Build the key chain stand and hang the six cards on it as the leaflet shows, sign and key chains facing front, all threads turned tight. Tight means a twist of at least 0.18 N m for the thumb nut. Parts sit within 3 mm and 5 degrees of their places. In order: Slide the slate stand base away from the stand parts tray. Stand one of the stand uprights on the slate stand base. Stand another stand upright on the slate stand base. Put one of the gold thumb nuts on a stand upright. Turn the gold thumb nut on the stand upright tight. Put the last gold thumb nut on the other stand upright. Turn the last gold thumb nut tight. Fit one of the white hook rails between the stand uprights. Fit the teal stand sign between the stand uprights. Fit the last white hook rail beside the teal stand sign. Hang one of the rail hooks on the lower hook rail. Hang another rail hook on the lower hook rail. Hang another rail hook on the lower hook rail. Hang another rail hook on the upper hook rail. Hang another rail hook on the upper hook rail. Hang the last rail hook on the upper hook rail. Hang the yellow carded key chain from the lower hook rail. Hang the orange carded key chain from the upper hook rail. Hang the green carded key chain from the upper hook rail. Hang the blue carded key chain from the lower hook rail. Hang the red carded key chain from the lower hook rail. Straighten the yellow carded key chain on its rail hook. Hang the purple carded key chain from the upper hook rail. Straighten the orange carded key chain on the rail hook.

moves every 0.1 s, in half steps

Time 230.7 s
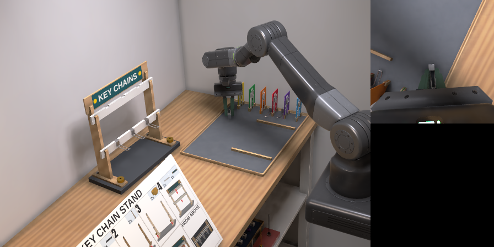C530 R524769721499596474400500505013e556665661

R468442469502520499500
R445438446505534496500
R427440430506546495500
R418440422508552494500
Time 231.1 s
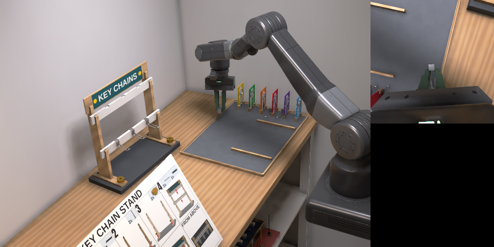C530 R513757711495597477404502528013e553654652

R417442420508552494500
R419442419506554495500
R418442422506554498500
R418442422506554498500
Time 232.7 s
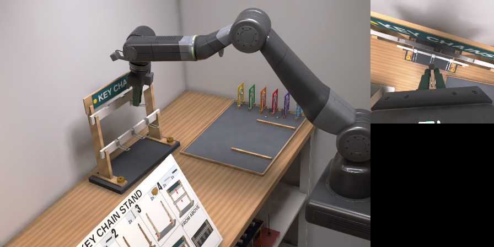C530 R442709646480598508529498596013e536635601

R423448431499550508500
R432464452499540508500
R445484475499526506500
R463500498500512503500
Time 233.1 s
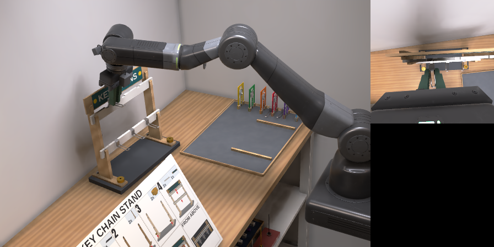C530 R427701635479597514556500583013e527644595

R479506509
R495504509
R501500504
hold
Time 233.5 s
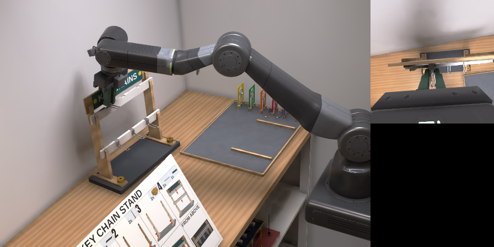C530 R424702636479597514557501582013e524648596

hold
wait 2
R504498502
R505498503
hold
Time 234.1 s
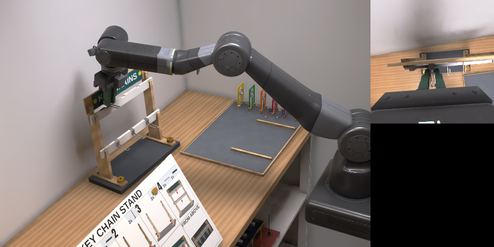C530 R424702637479597514557501582013e524648596

hold
hold
R504502499500502500500
R504506499
R504510499
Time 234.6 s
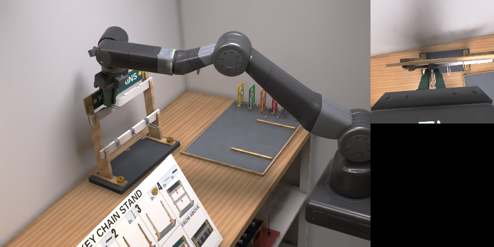C530 R425703636479597514557501582013e524648596

R503512500
R503512500
R503514500
R503514500
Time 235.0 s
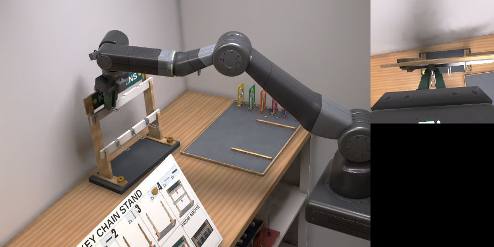C530 R425706636479597514557501582013e524648596

R504514499
R504510499
R503506500
hold
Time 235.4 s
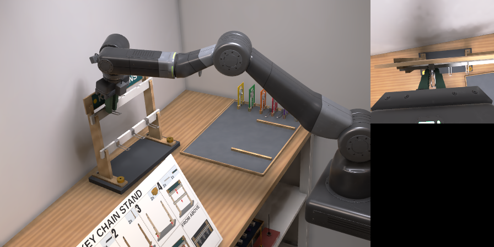C530 R425709636479597514557501582013e524648596

hold
hold
R503498500500500500511
hold
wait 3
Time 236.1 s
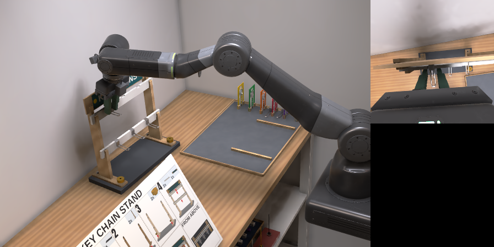C530 R425709636479597514557500582024e524648596

hold
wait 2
R514482502500502500500
R528472506502506499476
R559488527502516499500
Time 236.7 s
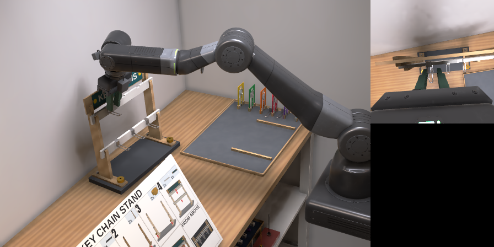C530 R428706637480597516560500580024e526645595

R590518549503526498500
R606536564503532498500
R612542568503536495500
R613544566503536495500
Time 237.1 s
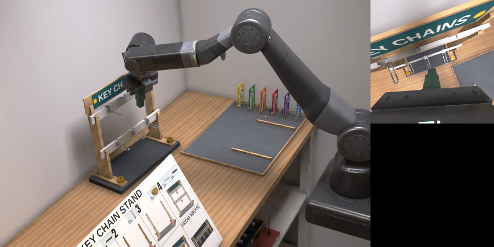C530 R450714651487597522577496563000e537633599

R613544566503536495500
R614542568505536496500
R613544569506536495500
R613544566508536497500
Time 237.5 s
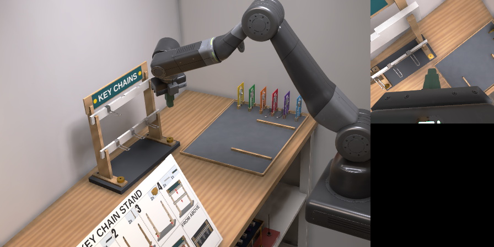C530 R474723665496596527591492541000e546627604

R612544565508536497500
R613542566509536498500
R612542568509536498500
R612544565510536500500
